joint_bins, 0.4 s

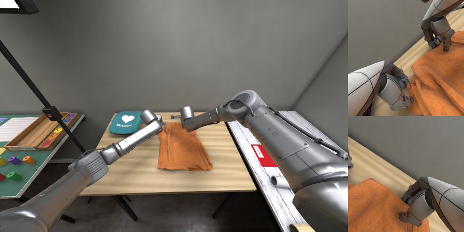R joints 83 23 -122 64 51 -37 105, 814 -94 18, 2 -1 -100, 99 -14 2, 28, tips 15 29 134, 25 73 136, 6 73 135, -11 73 131. L joints 47 20 -49 71 22 -59 44, 777 87 19, 2 0 -100, -98 18 -2, 30, tips 15 -28 135, 25 -74 135, 6 -73 135, -11 -74 131. Torso joints 748. Base. Camera 141 -2 676, 76 -2 -65, -3 -100 0

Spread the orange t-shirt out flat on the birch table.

127 127 128 126 129 129 127 64 128 129 128 128 126 128 128 126 128 128 126 128 128 128 128 127 128 129 128 67 128 127 127 128 130 128 128 130 128 128 130 128 128 128 128 128
